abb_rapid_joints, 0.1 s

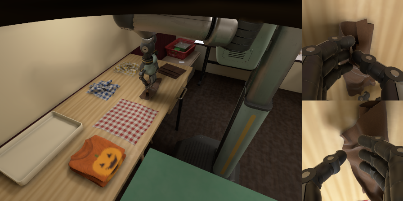R joints 97 13 -121 92 -61 5 -9, 517 -62 858, 0 -1 -100, -100 4 0, 17, tips 0 -18 145, 23 16 146, 0 16 147, -23 17 146. L joints 99 22 -119 109 -63 -1 -7, 461 93 876, 1 0 -100, 100 -4 1, 1, tips 0 8 142, 23 -6 144, 0 -10 146, -23 -5 144. Torso joints 766. Base. Camera 92 842 1446, 32 -70 -64, -91 -42 1
T_ROB_R: MoveAbsJ [96.6,13.2,-120.6,92.2,-61.2,4.8,-9.3], vmax, fine, tool0;
T_ROB_R: g_MoveTo 16.5;
T_ROB_R: Set_thumb [0.0,-18.0,144.9];
T_ROB_R: Set_index [23.0,16.2,146.4];
T_ROB_R: Set_middle [0.0,16.2,146.7];
T_ROB_R: Set_ring [-23.0,16.7,146.5];
T_ROB_L: MoveAbsJ [99.0,21.6,-119.4,108.8,-62.8,-0.9,-7.3], vmax, fine, tool0;
T_ROB_L: g_MoveTo 0.6;
T_ROB_L: Set_thumb [0.0,7.8,142.2];
T_ROB_L: Set_index [23.0,-5.9,144.4];
T_ROB_L: Set_middle [0.0,-10.4,145.9];
T_ROB_L: Set_ring [-23.0,-5.1,144.5];
Set_torso [765.9];
Set_base [0.0,0.0,0.0];

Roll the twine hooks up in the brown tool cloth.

T_ROB_R: MoveAbsJ [96.8,13.1,-120.5,92.3,-61.3,4.5,-9.1], vmax, fine, tool0;
T_ROB_R: g_MoveTo 27.3;
T_ROB_R: Set_thumb [0.0,-25.0,144.9];
T_ROB_R: Set_index [23.0,23.2,146.4];
T_ROB_R: Set_middle [0.0,23.2,146.7];
T_ROB_R: Set_ring [-23.0,23.7,146.5];
T_ROB_L: MoveAbsJ [99.2,22.1,-119.1,110.4,-63.1,-1.3,-6.2], vmax, fine, tool0;
T_ROB_L: g_MoveTo 0.0;
T_ROB_L: Set_thumb [0.0,3.2,140.2];
T_ROB_L: Set_index [23.0,-5.8,144.4];
T_ROB_L: Set_middle [0.0,-5.1,143.8];
T_ROB_L: Set_ring [-23.0,-4.9,144.4];
